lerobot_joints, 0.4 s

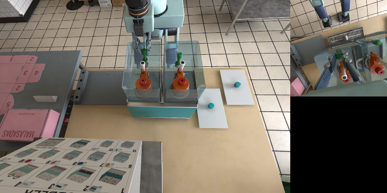R joints -27 5 -36 120 5 56 -11, 395 -40 310, 0 2 -100, 0 100 2, 20. Torso joints 349. Base. Camera 829 21 780, -41 -9 -91, -5 100 -7
{"j1.pos": -27.2, "j2.pos": 5.3, "j3.pos": -35.8, "j4.pos": 120.2, "j5.pos": 4.8, "j6.pos": 55.9, "j7.pos": -11.1, "grip.pos": 14, "t1.pos": 349.0, "forward.pos": 0.0, "left.pos": 0.0, "turn_left.pos": 0.0}

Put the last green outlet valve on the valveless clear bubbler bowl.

{"j1.pos": -26.1, "j2.pos": 8.0, "j3.pos": -35.3, "j4.pos": 122.6, "j5.pos": 7.1, "j6.pos": 51.3, "j7.pos": -13.3, "grip.pos": 0, "t1.pos": 349.1, "forward.pos": 0.1, "left.pos": 0.0, "turn_left.pos": 0.0}
